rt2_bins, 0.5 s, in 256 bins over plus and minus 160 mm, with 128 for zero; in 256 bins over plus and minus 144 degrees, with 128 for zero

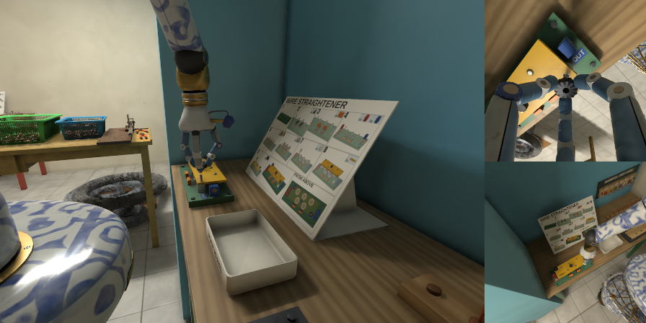R 375 313 101, 5 5 -100, -97 -23 -6, 23, tips 0 -19 146, 18 10 146, -17 10 147. Base. Camera 289 -264 280, 31 90 -29, 95 -32 1

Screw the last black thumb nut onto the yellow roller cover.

0 126 133 126 128 128 128 239 128 128 128 128 128 128 128 128 128 128 128 128
